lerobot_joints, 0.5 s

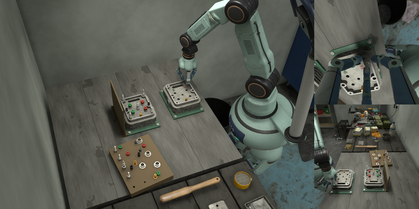R joints 55 12 128 14 36 161, 192 -298 90, 0 1 -100, -68 73 1, 27, tips 0 -21 146, 19 10 147, -18 11 146. Torso joints 238. Base. Camera 791 885 1287, -24 -64 -73, -94 34 1
{"j1.pos": 55.1, "j2.pos": 12.1, "j3.pos": 128.2, "j4.pos": 14.0, "j5.pos": 35.5, "j6.pos": 160.7, "grip.pos": 19, "thumb_x.pos": 0.0, "thumb_y.pos": -21.1, "thumb_z.pos": 146.3, "index_x.pos": 18.8, "index_y.pos": 10.4, "index_z.pos": 146.6, "middle_x.pos": -18.3, "middle_y.pos": 11.1, "middle_z.pos": 146.3, "t1.pos": 238.1, "forward.pos": 0.0, "left.pos": 0.0, "turn_left.pos": 0.0}

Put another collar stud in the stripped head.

{"j1.pos": 53.3, "j2.pos": 5.6, "j3.pos": 124.7, "j4.pos": 11.1, "j5.pos": 45.0, "j6.pos": 153.7, "grip.pos": 19, "thumb_x.pos": 0.0, "thumb_y.pos": -21.4, "thumb_z.pos": 146.4, "index_x.pos": 18.6, "index_y.pos": 10.5, "index_z.pos": 146.7, "middle_x.pos": -18.2, "middle_y.pos": 10.9, "middle_z.pos": 146.3, "t1.pos": 238.1, "forward.pos": 0.1, "left.pos": -0.2, "turn_left.pos": 0.0}
